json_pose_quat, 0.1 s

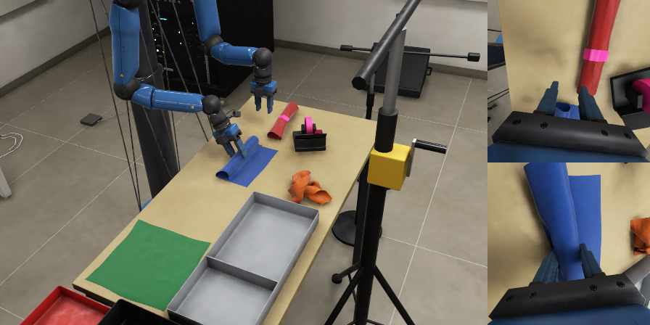R 401 -144 30, 46 0 -89, 89 0 46, 43. L 400 89 106, -1 0 -100, 100 0 -1, 40. Base. Camera 1190 -1476 1165, -40 69 -60, 89 46 -6
{"right": {"position": [0.401, -0.144, 0.030], "rotation": [0.165, 0.687, 0.688, 0.166], "gripper": 0.043}, "left": {"position": [0.400, 0.089, 0.106], "rotation": [0.001, -0.706, -0.708, 0.003], "gripper": 0.040}, "base": [0.000, 0.000, 0.000]}

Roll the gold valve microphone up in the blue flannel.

{"right": {"position": [0.401, -0.144, 0.031], "rotation": [0.159, 0.689, 0.689, 0.160], "gripper": 0.034}}
